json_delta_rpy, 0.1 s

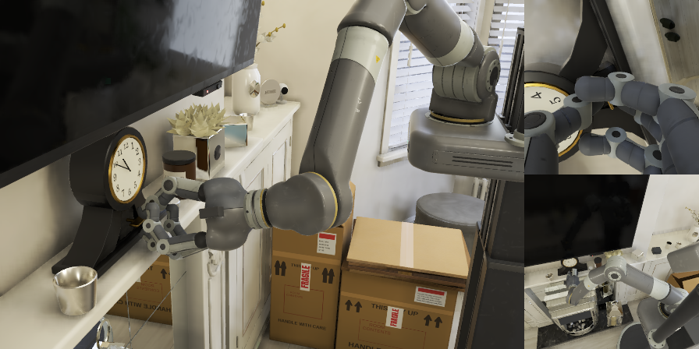R 561 551 1132, 96 -1 -27, -25 42 -87, 12, tips 0 -21 176, 30 -20 144, 0 15 178, -30 -20 144. Camera 195 1231 1504, 24 -90 -35, -96 -27 2

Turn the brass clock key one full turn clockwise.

{"arm": {"position": {"x": 3.5, "y": -0.3, "z": 0.0}}}
